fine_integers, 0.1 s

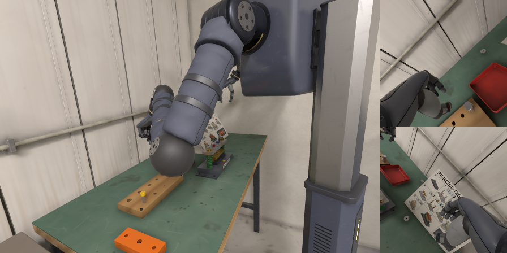R 501 -251 1113, 0 -1 -100, 77 64 0, 39, tips 15 20 124, 21 74 125, 4 74 126, -12 75 122, -28 76 109. L 432 287 994, 1 0 -100, -97 -24 -1, 13, tips 15 -27 124, 16 -66 125, 6 -43 74, -10 -40 66, -22 -39 60. Base. Camera -240 598 1206, 78 -59 -21, -62 -78 -8
50060,-25078,111300,13318,28407,-75,3892,1499,1986,12443,2134,7358,12546,411,7399,12564,-1227,7452,12196,-2794,7635,10904,43245,28707,99396,-24753,19279,-172,1271,1498,-2721,12447,1562,-6644,12495,642,-4339,7383,-994,-3988,6566,-2156,-3921,5983,0,0,0

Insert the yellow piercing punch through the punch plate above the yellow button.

50043,-25104,111303,13314,28401,-81,3889,1486,1998,12443,2132,7363,12543,413,7405,12560,-1222,7420,12187,-2789,7654,10903,39335,32300,99386,-24748,19261,-138,1266,1511,-2712,12450,1551,-6623,12489,634,-4331,7383,-996,-3991,6581,-2133,-3921,5986,-12,5,-1
